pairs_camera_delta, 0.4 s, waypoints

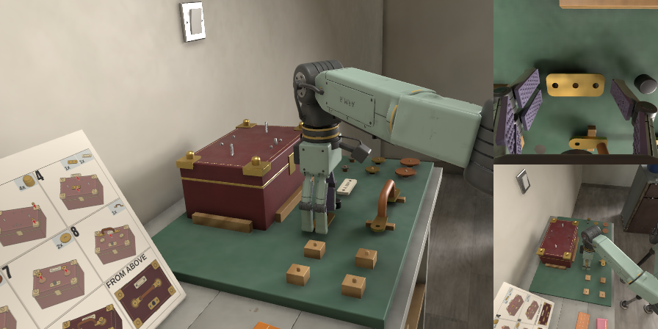R 141 92 834, 8 94 34, 45 -34 83, 83. Camera 1223, -8 -94 -34

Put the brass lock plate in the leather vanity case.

position x=+0 y=+0 z=+0 grip=-40
